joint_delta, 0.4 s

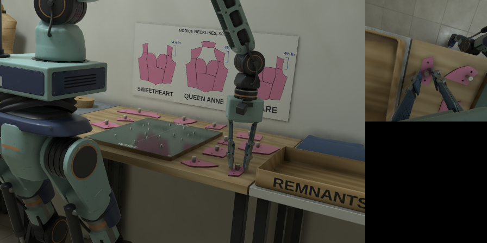R joints 71 56 13 98 -22 29 -75, 272 -444 34, 0 0 -100, -50 87 0, 30. Torso joints 394. Base. Camera -860 -854 417, 86 45 -23, 48 -87 7

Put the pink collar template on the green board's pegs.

R500501500499500500500470 B500500500
